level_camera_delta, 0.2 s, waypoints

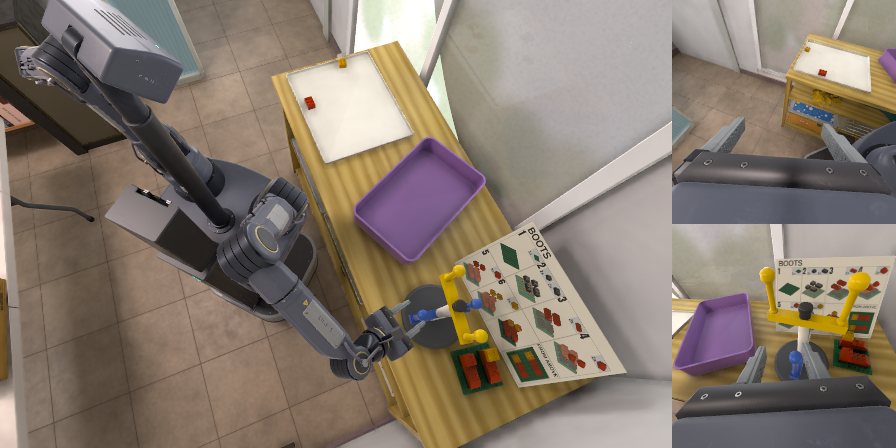R 213 883 92, 73 48 48, 55 -1 -84, 50. L -623 839 810, 61 62 50, 63 0 -77, 110. Base. Camera 1156, 2 94 35, 100 -2 0

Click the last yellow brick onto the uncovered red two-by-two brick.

R502473587500477500500 L500500500500500500500 B500501500
